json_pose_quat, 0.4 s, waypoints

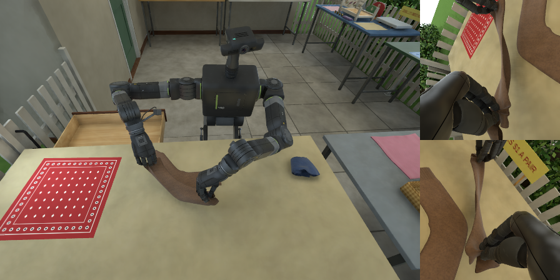R 473 -348 240, 0 0 -100, 87 49 0, 0, tips 16 42 126, 25 53 126, 4 51 127, -13 47 122, -27 49 109. L 625 -114 241, 31 -2 -95, 8 100 0, 0, tips 15 -39 124, 22 -53 126, 4 -51 126, -12 -47 122, -28 -49 110. Base. Camera 979 -120 902, -69 2 -72, 1 100 2
{"right": {"position": [0.473, -0.348, 0.240], "rotation": [0.001, -0.503, -0.865, -0.002], "gripper": 0.000, "thumb": [0.016, 0.042, 0.126], "index": [0.025, 0.053, 0.126], "middle": [0.004, 0.051, 0.127], "ring": [-0.013, 0.047, 0.122], "little": [-0.027, 0.049, 0.109]}, "left": {"position": [0.625, -0.114, 0.241], "rotation": [0.158, 0.039, 0.987, -0.005], "gripper": 0.000, "thumb": [0.015, -0.039, 0.124], "index": [0.022, -0.053, 0.126], "middle": [0.004, -0.051, 0.126], "ring": [-0.012, -0.047, 0.122], "little": [-0.028, -0.049, 0.110]}, "base": [0.000, 0.000, 0.000]}

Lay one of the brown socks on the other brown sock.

{"right": {"position": [0.472, -0.349, 0.240], "thumb": [0.017, 0.069, 0.116], "index": [0.020, 0.037, 0.120], "middle": [0.004, 0.044, 0.122], "ring": [-0.013, 0.048, 0.122], "little": [-0.028, 0.049, 0.109]}, "left": {"position": [0.624, -0.115, 0.241], "thumb": [0.018, -0.060, 0.116], "index": [0.020, -0.041, 0.121], "middle": [0.005, -0.043, 0.123], "little": [-0.028, -0.050, 0.110]}, "base": [-0.066, -0.085, 0.123]}
